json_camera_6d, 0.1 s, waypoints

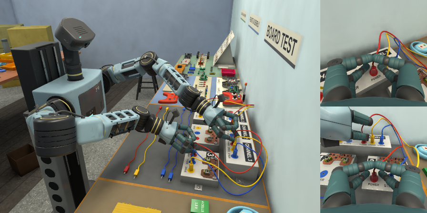R 125 131 798, 91 41 3, -15 40 -90, 0, tips 19 -4 109, 19 8 109, -19 19 130, -19 -17 129. L 271 95 798, 71 60 -36, -64 33 -70, 0, tips 19 4 109, 19 -8 109, -19 -17 131, -19 17 131. Base. Camera 539, -1 -90 -43
{"right": {"position": [0.125, 0.131, 0.798], "rotation": [0.385, -0.817, -0.430, -0.150, 0.404, -0.902], "gripper": 0.000, "thumb": [0.019, -0.004, 0.109], "index": [0.019, 0.008, 0.109], "middle": [-0.019, 0.019, 0.130], "ring": [-0.019, -0.017, 0.129]}, "left": {"position": [0.271, 0.095, 0.798], "rotation": [0.302, -0.727, -0.617, -0.635, 0.329, -0.699], "gripper": 0.000, "thumb": [0.019, 0.004, 0.109], "index": [0.019, -0.008, 0.109], "middle": [-0.019, -0.017, 0.131], "ring": [-0.019, 0.017, 0.131]}, "base": [0.000, 0.000, 0.000]}

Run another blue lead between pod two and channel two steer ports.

{"right": {"position": [0.117, 0.126, 0.796], "rotation": [0.385, -0.815, -0.433, -0.149, 0.408, -0.901], "gripper": 0.000, "thumb": [0.019, -0.003, 0.108], "index": [0.019, 0.006, 0.107], "middle": [-0.019, 0.017, 0.130], "ring": [-0.019, -0.017, 0.131]}, "left": {"position": [0.265, 0.088, 0.801], "rotation": [0.302, -0.727, -0.617, -0.635, 0.329, -0.699], "gripper": 0.000, "thumb": [0.019, 0.003, 0.108], "index": [0.019, -0.005, 0.108], "middle": [-0.019, -0.018, 0.131], "ring": [-0.019, 0.018, 0.131]}, "base": [0.000, -0.001, 0.000]}
